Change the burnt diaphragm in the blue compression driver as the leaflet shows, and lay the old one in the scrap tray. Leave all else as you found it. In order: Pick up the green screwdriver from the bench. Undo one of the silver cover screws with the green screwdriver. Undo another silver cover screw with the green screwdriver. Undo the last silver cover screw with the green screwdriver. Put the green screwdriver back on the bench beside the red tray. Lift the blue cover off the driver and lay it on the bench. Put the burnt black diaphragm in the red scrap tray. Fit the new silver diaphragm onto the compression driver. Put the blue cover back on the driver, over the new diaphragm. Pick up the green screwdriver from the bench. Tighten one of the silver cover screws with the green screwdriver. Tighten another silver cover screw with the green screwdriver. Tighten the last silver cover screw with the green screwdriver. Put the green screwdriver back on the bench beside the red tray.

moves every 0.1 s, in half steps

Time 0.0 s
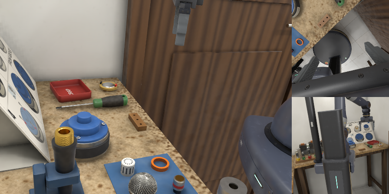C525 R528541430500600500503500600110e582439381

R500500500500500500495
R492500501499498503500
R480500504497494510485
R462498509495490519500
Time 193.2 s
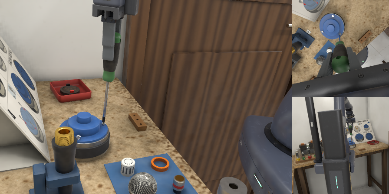C525 R490544389500600500504500600032e563443377

R499500509500386500500
R499500507502386499500
R496498506502388499500
R495498504500388500500
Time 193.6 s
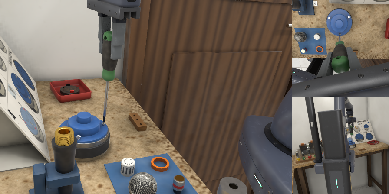C525 R490544390500600500427500568032e562444377

R495498504500386500500
R494498502500386500500
R494498500500386500500
R493500499500390500500
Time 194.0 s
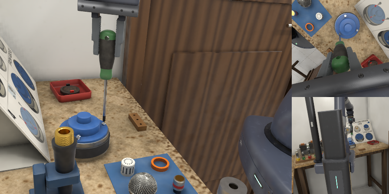C525 R488544391500600500401500490032e561444377

R495500498499394498500
R497506499500436500500
R500512500498478501500
R502510499
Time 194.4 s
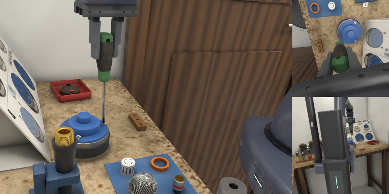C525 R487545390500600500418500442032e559445377

R503502501500500500500
hold
hold
R504502500500548500500
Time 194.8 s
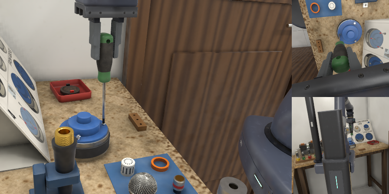C525 R487545391500600500419500442032e559445377

R507504501500596500500
R510504503500612500500
R509504501500616500500
R508504499500614500500
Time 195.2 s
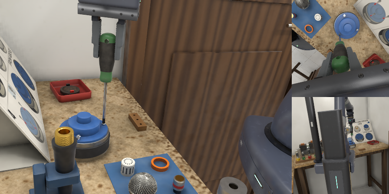C525 R488545391500600500401499515032e560444377

R507504497500616500500
R509504496498616501500
R507504495498616501500
R506504493498614501500
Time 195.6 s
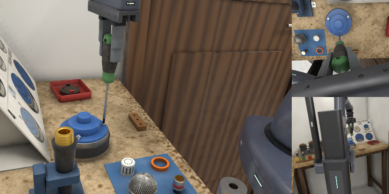C525 R490545390500600501447499585032e561444377

R503504492498616501500
R503504492498612501500
R501504491498616501500
R499504492498616501500
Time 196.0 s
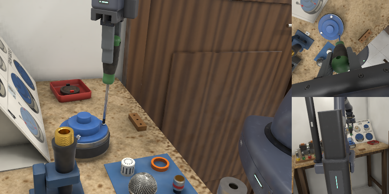C525 R490545389500600501529499596032e562444376

R497504493498616501500
R495504493498614501500
R496504495499612503500
R494504496499614503500
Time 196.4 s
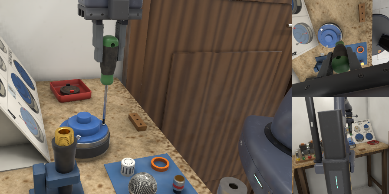C525 R489545387500600500591499541032e561444376

R493504499499616503500
R494504500501612502500
R494504500501614502500
R494504502501614502500
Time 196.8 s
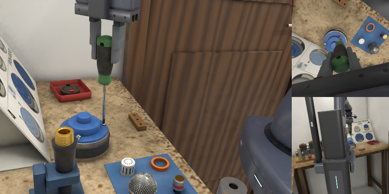C525 R488545387500600500590500457032e559444376

R495502504499606503500
R497496503498568501500
R499488503500520500500
R504488499500458500500
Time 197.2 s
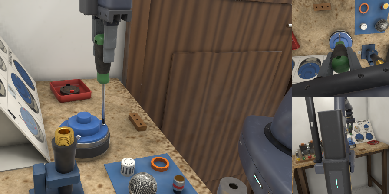C525 R487545388500600500560500420032e559445377

R507494497498410501500
R507498497498392501500
R508500499500388500500
R508500499500386500500
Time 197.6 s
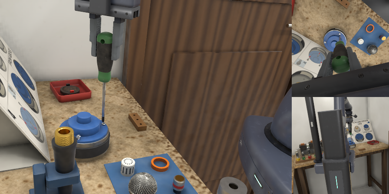C525 R488544387500600500598500483032e561444376

R509498501500388500500
R508498503500388500500
R509498505500388500500
R507498506499388498500
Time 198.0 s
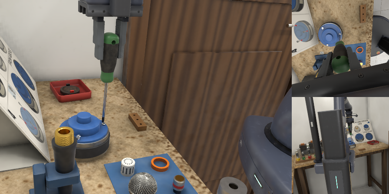C525 R490544388500600500578500562032e562443376

R505498507499386498500
R503500507500388500500
R503500507500388500500
R501498508500390500500
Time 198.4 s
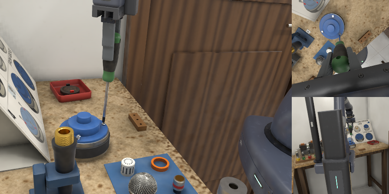C525 R490544389500600500503500600032e562443377

R499498509500388500500
R497500508500390500500
R496500506500388500500
R495498504500388500500
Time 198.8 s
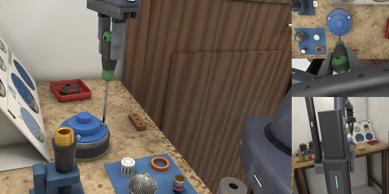C525 R489544390500600500427500568032e562444377

R495498504500386500500
R494498502500388500500
R494498500500388500500
R495500498500388500500
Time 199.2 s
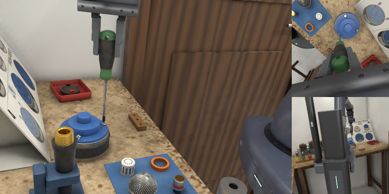C525 R488544391500600500401500490032e560444377

R495502498500394500500
R497506499500434500500
R500512500
R502508499500498500500
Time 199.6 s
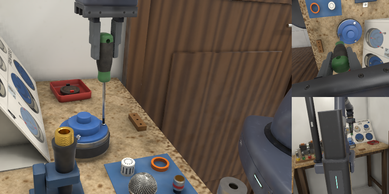C525 R487545390500600500418500443032e559445377

hold
hold
hold
R505504502500548500500
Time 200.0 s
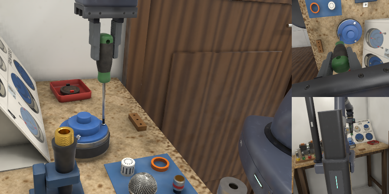C525 R487545390500600501415500447032e559445377

R509504505500596500500
R510504504498610501500
R510504503500612500500
R508502499500614500500
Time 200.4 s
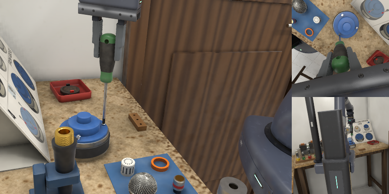C525 R489545391499600500403499525032e560444377

R507504497500616500500
R507502495500616500500
R507502495498612501500
R506504493498614501500
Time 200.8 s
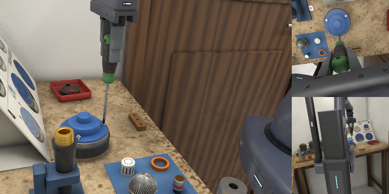C525 R490545390500600501456499590032e561444377

R503504492498614501500
R503504492498616501500
R499500503500466500500
hold
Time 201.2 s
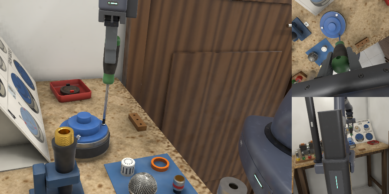C525 R490545390500600501481499598032e561444377

hold
hold
hold
R503488501
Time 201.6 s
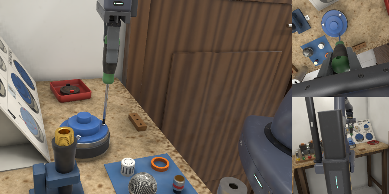C525 R490545390500600501473499596032e561444377

R503478501501492502500
R503470497498462501500
R505478491498428501500
R504484479498412501500
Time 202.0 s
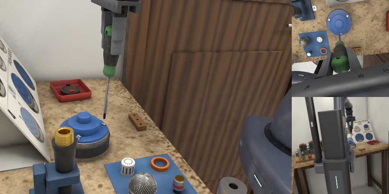C525 R491540388499600500439499579032e564443376

R501486465500412500500
R489490455500410500500
R475492454500412500500
R462494459499410498500
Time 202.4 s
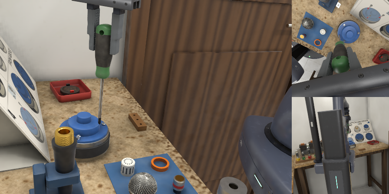C525 R487539379500600500403500523032e564443374

R455496468500410500500
R456500481500410500500
R462500491500410500500
R474500495498410501500
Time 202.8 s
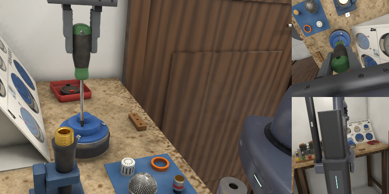C525 R478539375500600500410500456032e556446372

R488502496498416501500
R497500499500448500500
R500498500501482502500
hold
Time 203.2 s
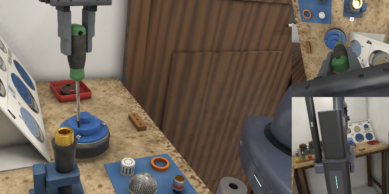C525 R477539374499600500429500430032e554447372

hold
R501510502
R499520503
R499522503
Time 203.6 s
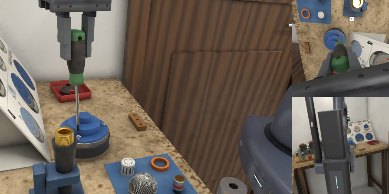C525 R476542374499600500428499430032e553447372

R503518501
R502514499
R500510500
R501506502
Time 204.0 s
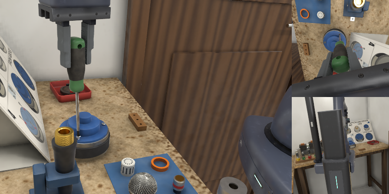C525 R476545374500600500428500430032e551448372

hold
hold
R505502502500546500500
R508502503500594500500
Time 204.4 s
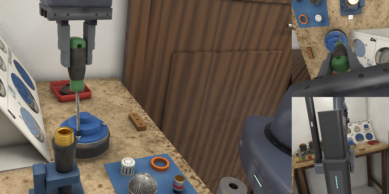C525 R477545375500600500414500450032e552448373

R510502503500610500500
R510502503500612500500
R511502500498616501500
R510502498498616501500
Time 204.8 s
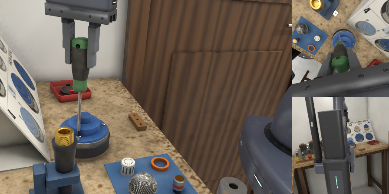C525 R478545375499600500405499532032e553447373

R509502496498612501500
R509502494497614499500
R506502493497612499500
R506502493498614501500
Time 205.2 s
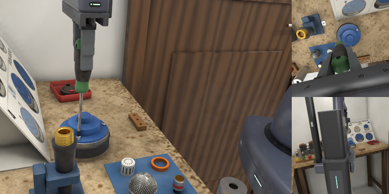C525 R480545374500600501462499592032e554447372

R505502491498612501500
R503502492496612501500
R501502491496612501500
R499502492496612501500
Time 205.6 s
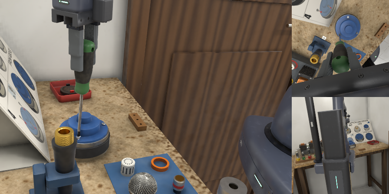C525 R480545372500600501544499590032e554446372

R497502493496612501500
R495502493496614501500
R493502494498614501500
R494502496498616501500
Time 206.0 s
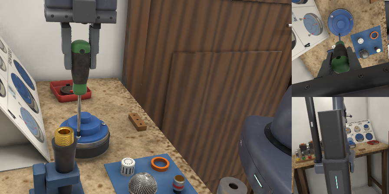C525 R479545371500600501597499524032e553447371

R493502499499614503500
R494502500499612503500
R493502503499612503500
R494500502499604503500
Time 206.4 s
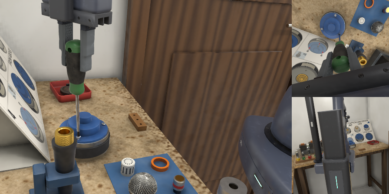C525 R477545371500600500583500444032e552448371

R496494501499566503500
R500488500499514503500
R504488499498456501500
R508494499500410500500
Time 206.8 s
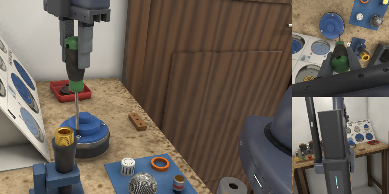C525 R477543371500600500585500448032e553447371

R508498499500390500500
R509498501500388500500
R510498503499390498500
R510498503499388498500
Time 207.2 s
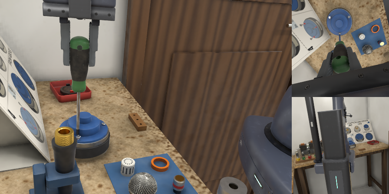C525 R479543371500600500595500531032e554447371

R509498505500390500500
R507498506500388500500
R505498507500388500500
R506500509500390500500
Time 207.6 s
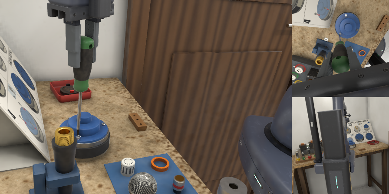C525 R480543372500600500540500592032e555446372

R504498509500388500500
R502498510500388500500
R499498509500388500500
R499500507500386500500
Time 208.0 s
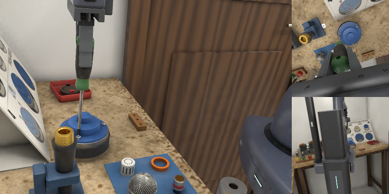C525 R480543374500600500456500590032e555446372

R496500506500386500500
R496498506500390500500
R495498504501390502500
R493498503501386502500
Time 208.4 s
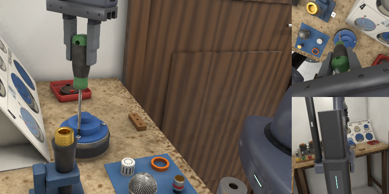C525 R478543375499600500403499526032e554447373

R494498500500388500500
R494498500500390500500
R495498498500390500500
R497500497500396500500
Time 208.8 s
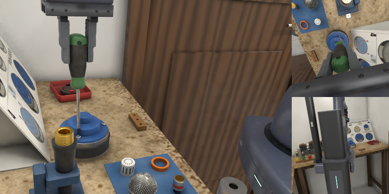C525 R477543375500600500416500445032e553447373

R497506497501436502500
R500512500501476502500
R503510501
hold
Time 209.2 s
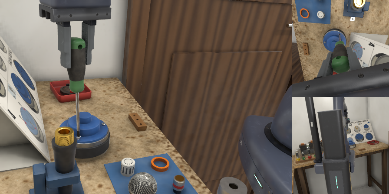C525 R476545374499600500429500430032e552448372

hold
R503502503500548500500
R506502504500596500500
R510502504498612501500
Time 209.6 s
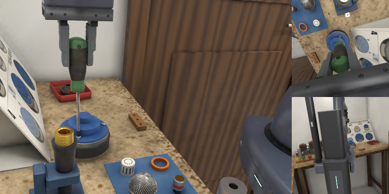C525 R477545375499600500405500468032e552448372

R510502503498614501500
R511502500498616501500
R510502498497614499500
R509502496497614499500
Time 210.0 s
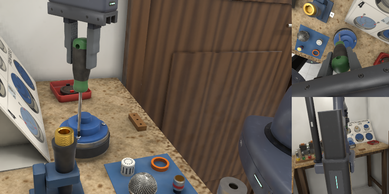C525 R479545375499600500414499551032e554447373

R509502494497616499500
R508502493498614501500
R506502493498614501500
R503502492498614501500
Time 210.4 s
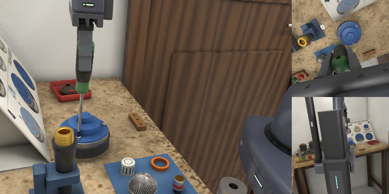C525 R480545374499600501482499598032e554446372

R503502492496614501500
R501502491496614501500
R499502492496614501500
R497502493498614501500
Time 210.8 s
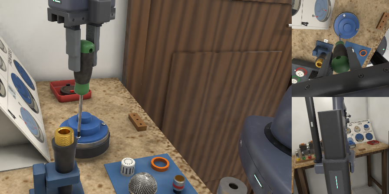C525 R480545372500600501563500578032e554446371

R495502493498614501500
R494502496496614501500
R494502496497614503500
R493502499499614503500
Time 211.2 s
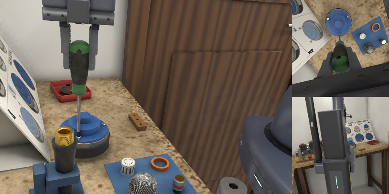C525 R478545371500600501600500503032e553447371

R493502499498614501500
R493502503499614503500
R494500502499608503500
R497494503499568503500
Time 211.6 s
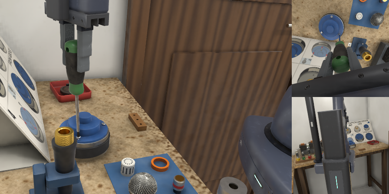C525 R477545371500600501573500432032e552448371

R501488502498514501500
R504488499498456501500
R507494497500410500500
R510498498500392500500
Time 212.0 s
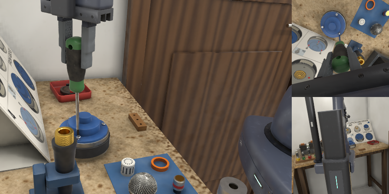C525 R477543371500600500595500468032e553447371

R509498501500390500500
R510498503500390500500
R510498503500390500500
R509498505500390500500
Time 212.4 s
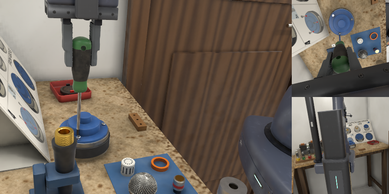C525 R479543371499600500587501550032e555446371

R507498506500388500500
R505500507500390500500
R506500509500388500500
R504498509502386499500
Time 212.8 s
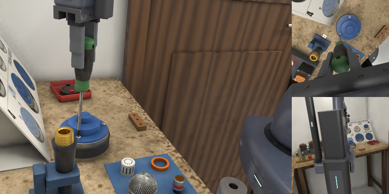C525 R480543373499600500519501598032e555446372

R501498508502388499500
R499498509500388500500
R497498510500388500500
R496498506500388500500
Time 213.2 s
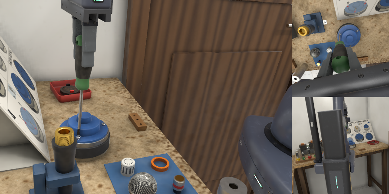C525 R479543374499600500438500579032e555446372

R495500504500388500500
R495500504500388500500
R493498503500386500500
R494498500500388500500
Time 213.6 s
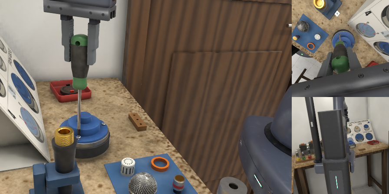C525 R478543375500600500400500505032e553447373

R496498500500388500500
R495498498501388502500
R495500498501394502500
R497506499500438500500
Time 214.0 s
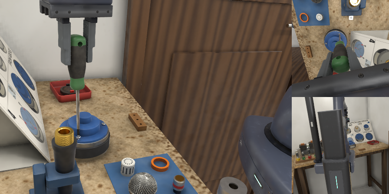C525 R476544374499600500426499433032e552447372

R500512500500478500500
hold
R502502499
hold
